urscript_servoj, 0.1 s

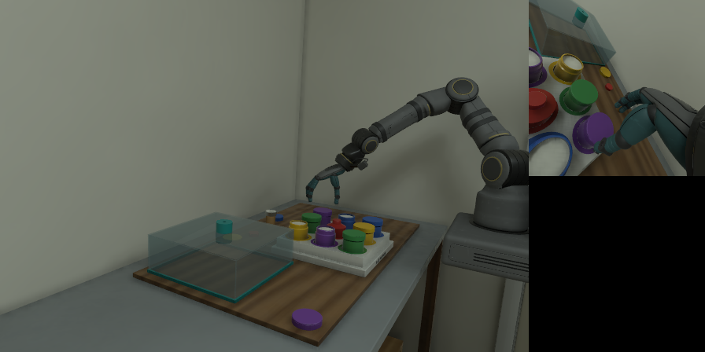R joints 43 40 64 111 -67 21 34, 528 127 135, 3 3 -100, 89 45 4, 66, tips 13 0 105, 18 79 105, 3 79 106. Torso joints 529. Base. Camera 61 1246 420, 51 -84 -18, -85 -53 4
servoj([0.7591, 0.6923, 1.1243, 1.9349, -1.1645, 0.3689, 0.5941])
rq_move(45)
set_thumb([0.013, 0.000, 0.105])
set_index([0.018, 0.079, 0.105])
set_middle([0.003, 0.079, 0.106])
set_torso([0.529])
set_base([0.000, 0.000, 0.0000])

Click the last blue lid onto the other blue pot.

servoj([0.7532, 0.6933, 1.1206, 1.9323, -1.1665, 0.3700, 0.5972])
rq_move(46)
set_base([0.011, 0.020, -0.0002])
